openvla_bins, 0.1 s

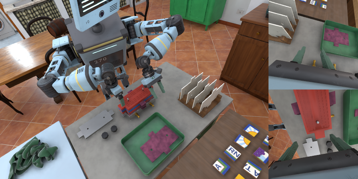R -101 54 876, 14 67 73, 60 53 -60, 110. L 147 25 863, 48 85 21, -78 52 -34, 52. Base. Camera 810, -14 -66 -73

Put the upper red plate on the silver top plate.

146 120 131 129 128 128 255 135 112 134 127 129 128 120 128 128 128
